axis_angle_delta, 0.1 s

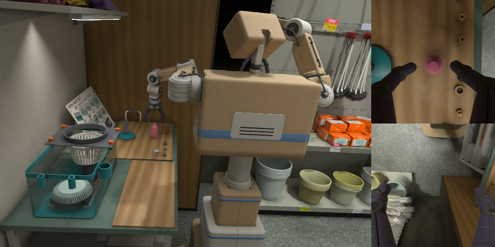R 390 -119 474, 0 0 -100, 0 100 0, 126, tips 0 -74 146, 0 74 147. L 519 400 125, 36 -1 -93, -1 -100 1, 52, tips 0 35 146, 0 -34 146. Base. Camera -992 333 711, 93 -8 -37, -5 -100 7

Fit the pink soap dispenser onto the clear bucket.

right position: 0.0 0.0 0.0; rotation: 0.19 0.98 -0.10 0.1
left position: -0.1 0.1 -2.8; rotation: 0.38 -0.56 0.74 0.6; gripper: 5.2; thumb: 0.0 0.0 0.0; index: 0.0 0.0 0.0
base: 0.0 0.0 0.0
